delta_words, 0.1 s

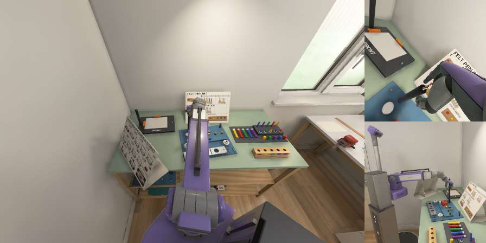R 58 655 749, 0 100 0, -33 0 94, 18, tips 15 21 122, 15 73 123, 6 36 87, -8 32 78, -18 32 70. Base. Head -49 44. Camera 1667, 0 69 72, 100 0 0

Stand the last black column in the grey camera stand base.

R down 5 close 1t500500500i500500500m500500500r500500500l500500500 B500500500
